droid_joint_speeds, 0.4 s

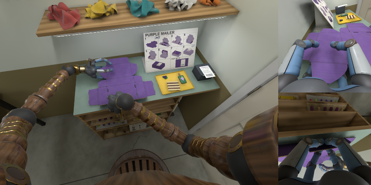R joints 49 15 -100 125 2 -90 2, 517 106 899, 47 30 -83, 46 72 52, 10, tips 0 -15 178, 14 0 178, -2 15 177, -16 1 178. L joints 48 53 -84 63 130 -58 29, 806 135 928, 21 -93 -31, -79 -35 51, 60, tips 0 39 179, 39 1 179, 0 -40 179, -39 0 178. Torso joints 413. Base. Head -7 57. Camera 106 -7 1644, 53 -7 -84, -13 -99 0

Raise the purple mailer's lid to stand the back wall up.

[0.02, 0.02, -0.02, 0.35, 0.02, -0.34, 0.02, 0.81, 0.000, -0.023, 0.003, 0.024, -0.001, 0.002, 0.002, 0.025, 0.003, -0.022, -0.001, 0.002, 0.00, 0.00, 0.00, 0.00, 0.00, 0.00, 0.00, 0.69, 0.000, 0.000, 0.000, 0.000, 0.000, 0.000, 0.000, 0.000, 0.000, 0.000, 0.000, 0.000, 0.000, 0.000, 0.000, 0.000, 0.00, 0.00]
